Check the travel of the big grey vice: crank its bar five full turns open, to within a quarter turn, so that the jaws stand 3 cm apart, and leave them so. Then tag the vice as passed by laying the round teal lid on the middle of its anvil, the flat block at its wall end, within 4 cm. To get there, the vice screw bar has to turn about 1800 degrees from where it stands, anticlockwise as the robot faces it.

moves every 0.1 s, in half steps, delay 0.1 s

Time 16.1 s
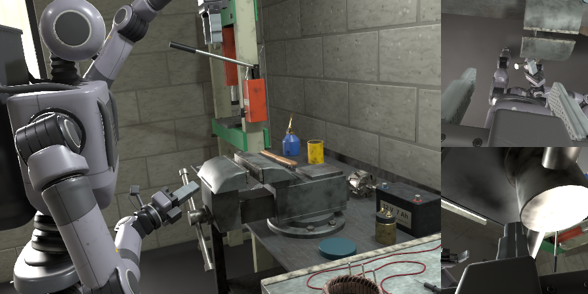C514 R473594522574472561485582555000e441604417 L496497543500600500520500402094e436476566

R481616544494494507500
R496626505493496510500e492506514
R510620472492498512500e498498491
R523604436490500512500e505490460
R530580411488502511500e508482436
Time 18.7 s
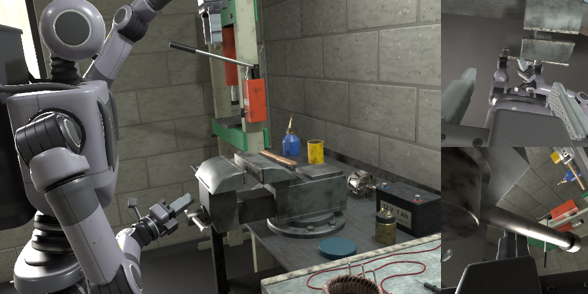C514 R469602527572474565482582554000e441605422 L496497544500600500520500402094e436476566

R497478468493494490500
R497468445487492482500
R496466428482490474500e532456409
R497468418479488471500
R500472419477488471500
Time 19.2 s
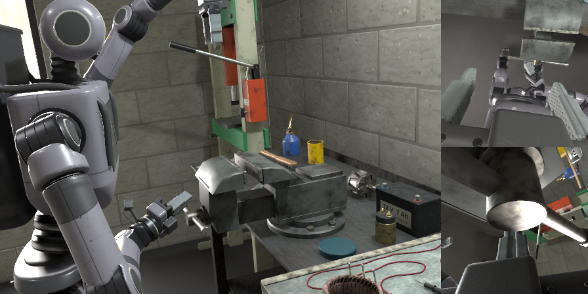C514 R468596517565472571489589545000e445599408 L496497544500600500520500402094e436476566

R504476422477488472500
R508478423474490474500
R511482426472490475500
R514484429471490477500
R521488435471490479500
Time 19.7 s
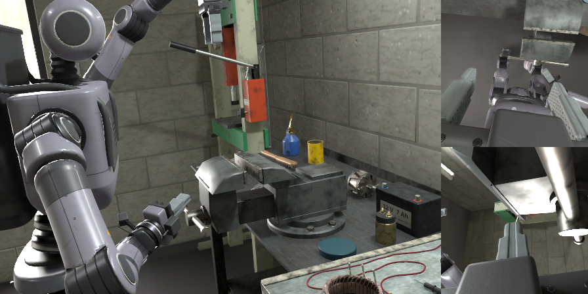C514 R470590494549478584510597520000e449573379 L496497544500600500520500402094e436476566

R527492437468492480500
R531496442468494482500
R534498447467494484500
R538502455467494486500
R545504459464496488500
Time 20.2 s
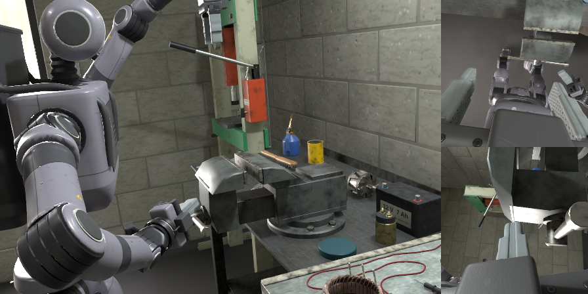C514 R477589478540497592526596492000e443551367 L496497544500600500520500402094e436476566

R550506464463498489500
R553510469462500493540
R557514475462502493540
R560516480462502495540
R565518485464502496540
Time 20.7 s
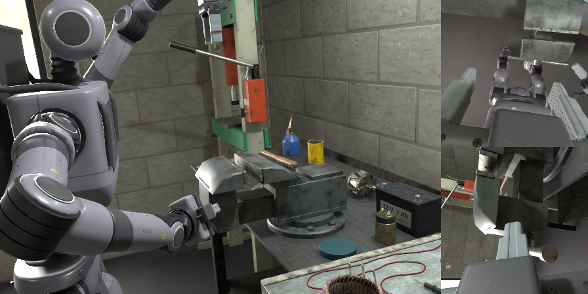C514 R491591470540525588534586461022e441544365 L496497544500600500520500402094e436476566

R568520488462502495540
R569524493461502497540
R572522496461504499518
R573524498463504498500
R575524501461504497500
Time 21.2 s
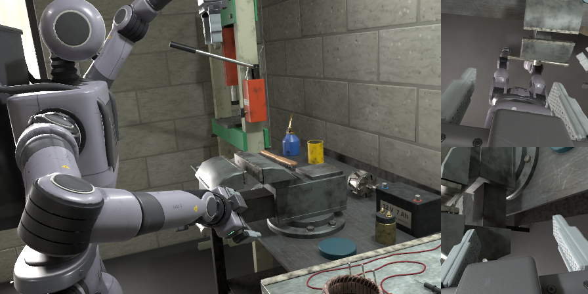C514 R510597468543553574534566433094e452547370 L496497544500600500520500402094e436476566

R576526505461502497500
R574526509461502497500
R573528513461504497500
R573528515461504497500
R570528518461504497500
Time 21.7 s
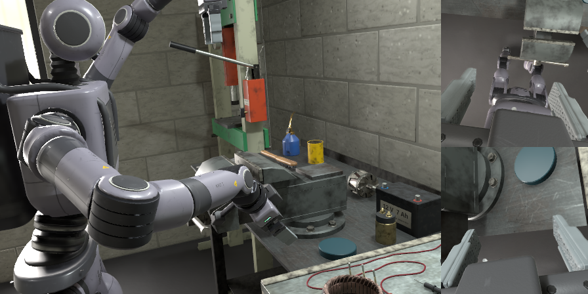C514 R530604470546573550534538414094e469552384 L496497544500600500520500402094e436476566

R567528521461504497500
R566528523463504498500
R562528524465506498500
R546522520471506498500
R531514515480504498500
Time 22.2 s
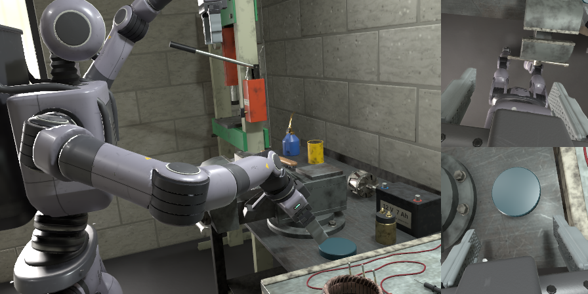C514 R547612476548585522531507405094e483554405 L496497544500600500520500402094e436476566

R515508506490502499500
R505502504
hold
hold
R506512502
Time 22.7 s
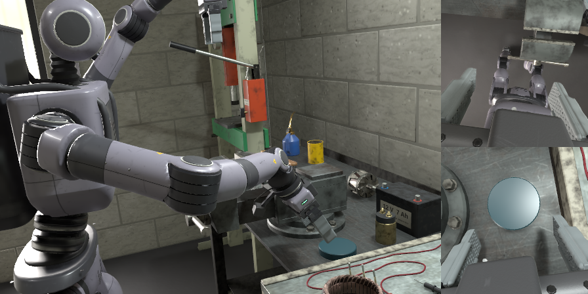C514 R550613477549586515530500405094e485554409 L496497544500600500520500402094e436476566

R514528502
R521550506
R528560510
R537554511
R538536511
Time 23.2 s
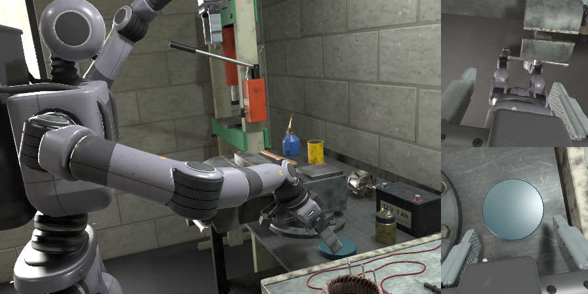C514 R555623479549586515530500405094e485559417 L496497544500600500520500402094e436476566

R534520512
R524510509501500498500
R513502504
hold
hold
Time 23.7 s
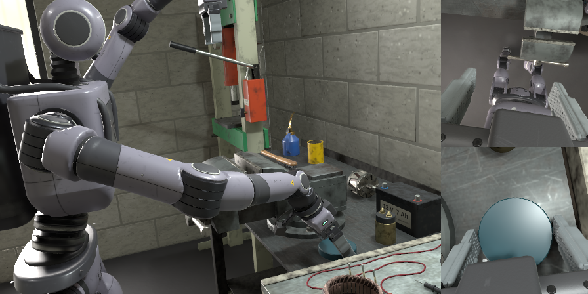C514 R562627481549586515530500405094e486561423 L496497544500600500520500402094e436476566

R500500500500500500497
hold
R502502501
R502500501500500500497
hold
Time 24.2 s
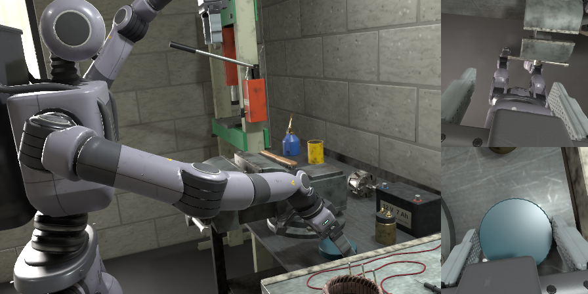C514 R562627481549586515530500405091e486561423 L496497544500600500520500402094e436476566

hold
R500500500500500500497
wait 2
R506482502500498500500
R511460505500494500500e507476498
R518430511502490501500e513462499
R522412519502488501500e515454506
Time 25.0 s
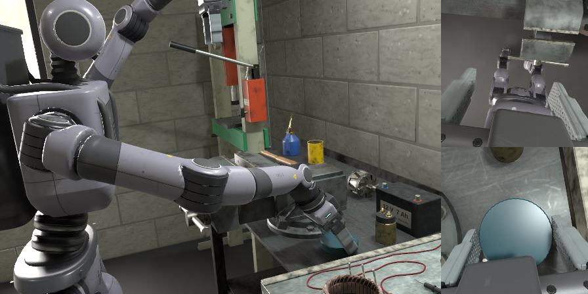C514 R564620482549586518534500406091e488556423 L496497544500600500520500402094e436476566

R524400526502486501500e516458517
R521398535502484501500e514458525
R514402546502484501500e515456535
R509408557500482500500
R498418572500480500500
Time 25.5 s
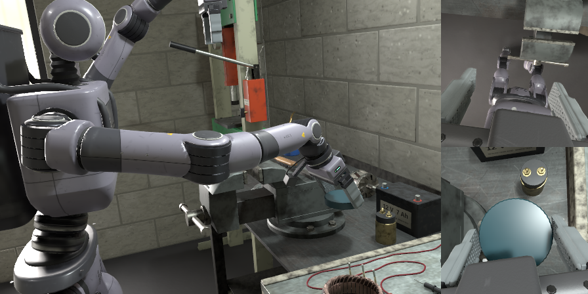C514 R569594492545586525547502412091e491545430 L496497544500600500520500402094e436476566

R488430584500480500500
R480448592498480499500
R472464598499480498500
R465482600499480498500
R462492595498480499500
